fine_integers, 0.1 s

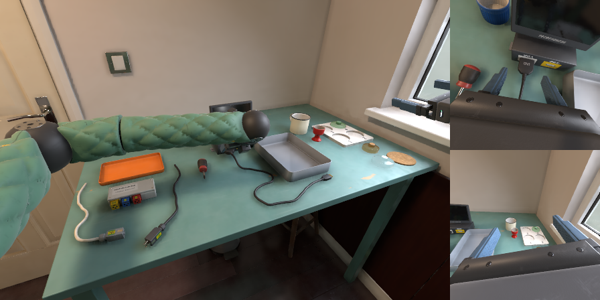R 579 -646 298, 100 -6 -7, -3 -94 35, 110. L 807 -203 63, 70 10 -71, 15 -99 0, 71. Camera 149 -26 459, 84 -19 -51, -22 -98 0
57882,-64557,29784,20921,3162,19269,11000,80699,-20291,6254,-28457,-2188,-11774,7087

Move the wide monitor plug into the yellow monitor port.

57864,-64516,29771,20901,3164,19279,11000,80872,-20183,6325,-28447,-2190,-11794,7087
